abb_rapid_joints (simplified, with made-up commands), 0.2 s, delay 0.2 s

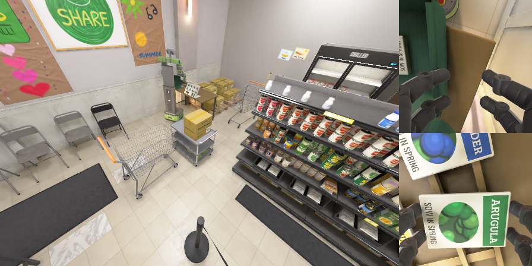R joints -14 28 25 26 28 -93 -11, 590 -66 44, 0 0 -100, 60 80 0, 99, tips 19 -57 147, 18 58 147, -18 58 148, -18 -57 147. L joints 10 -33 58 74 42 -122 -65, 397 252 98, 0 0 -100, 12 99 0, 37, tips 18 27 146, 18 -27 146, -18 -26 146, -18 27 146. Torso joints 812. Base. Camera -2824 -1781 1438, 72 25 -64, 36 -93 5
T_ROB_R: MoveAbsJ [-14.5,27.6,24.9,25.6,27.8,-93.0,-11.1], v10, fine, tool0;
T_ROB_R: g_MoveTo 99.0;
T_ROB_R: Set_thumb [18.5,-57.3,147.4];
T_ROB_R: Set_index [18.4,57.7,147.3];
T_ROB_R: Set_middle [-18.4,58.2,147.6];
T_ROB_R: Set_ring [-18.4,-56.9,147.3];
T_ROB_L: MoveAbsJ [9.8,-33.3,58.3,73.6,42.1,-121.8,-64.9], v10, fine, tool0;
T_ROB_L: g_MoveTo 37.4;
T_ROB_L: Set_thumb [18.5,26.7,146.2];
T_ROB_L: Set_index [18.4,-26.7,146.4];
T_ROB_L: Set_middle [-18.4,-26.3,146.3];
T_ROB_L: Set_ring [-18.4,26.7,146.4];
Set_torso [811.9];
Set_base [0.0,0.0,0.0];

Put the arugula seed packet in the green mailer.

T_ROB_R: MoveAbsJ [-14.5,25.3,29.1,26.7,29.5,-97.2,-9.4], v100, fine, tool0;
T_ROB_R: g_MoveTo 84.1;
T_ROB_R: Set_thumb [18.5,-49.9,148.0];
T_ROB_R: Set_index [18.4,44.6,148.1];
T_ROB_R: Set_middle [-18.4,46.5,148.4];
T_ROB_R: Set_ring [-18.4,-43.4,148.1];
T_ROB_L: MoveAbsJ [9.8,-33.2,58.2,73.5,42.1,-121.8,-64.9], v10, fine, tool0;
T_ROB_L: Set_thumb [18.5,26.9,146.3];
T_ROB_L: Set_index [18.4,-26.4,146.0];
T_ROB_L: Set_middle [-18.4,-25.8,145.8];
T_ROB_L: Set_ring [-18.4,26.2,146.9];
